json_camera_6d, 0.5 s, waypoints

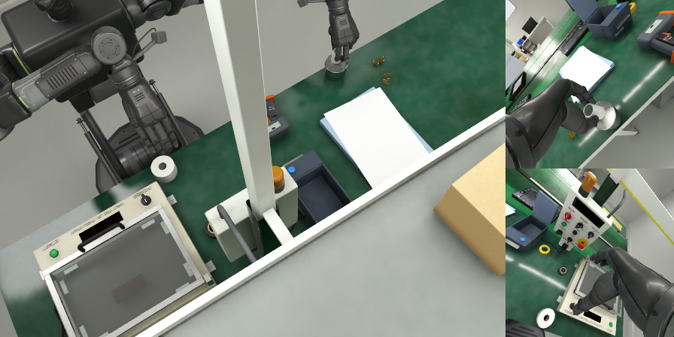R -213 -99 1164, 7 41 91, 52 76 -39, 96, tips 15 -12 123, 21 106 124, 4 106 125, -13 107 122, -28 104 102. L 263 -361 1564, 8 41 91, -28 -86 42, 22, tips 15 -28 124, 23 -64 125, 6 -65 125, -10 -42 56, -22 -42 51. Camera 1401, -8 -41 -91
{"right": {"position": [-0.213, -0.099, 1.164], "rotation": [0.852, -0.499, 0.158, 0.519, 0.762, -0.387], "gripper": 0.096, "thumb": [0.015, -0.012, 0.123], "index": [0.021, 0.106, 0.124], "middle": [0.004, 0.106, 0.125], "ring": [-0.013, 0.107, 0.122], "little": [-0.028, 0.104, 0.102]}, "left": {"position": [0.263, -0.361, 1.564], "rotation": [-0.956, 0.290, -0.048, -0.282, -0.863, 0.419], "gripper": 0.022, "thumb": [0.015, -0.028, 0.124], "index": [0.023, -0.064, 0.125], "middle": [0.006, -0.065, 0.125], "ring": [-0.010, -0.042, 0.056], "little": [-0.022, -0.042, 0.051]}}

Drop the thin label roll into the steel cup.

{"right": {"position": [-0.213, -0.099, 1.164], "rotation": [0.852, -0.500, 0.158, 0.519, 0.762, -0.387], "gripper": 0.096, "thumb": [0.015, -0.012, 0.123], "index": [0.021, 0.106, 0.124], "middle": [0.004, 0.106, 0.125], "ring": [-0.013, 0.107, 0.122], "little": [-0.028, 0.104, 0.102]}, "left": {"position": [0.265, -0.352, 1.584], "rotation": [-0.955, 0.292, -0.048, -0.284, -0.863, 0.418], "gripper": 0.007, "thumb": [0.015, -0.036, 0.122], "index": [0.023, -0.060, 0.124], "middle": [0.006, -0.061, 0.124], "ring": [-0.010, -0.042, 0.057], "little": [-0.021, -0.040, 0.052]}}
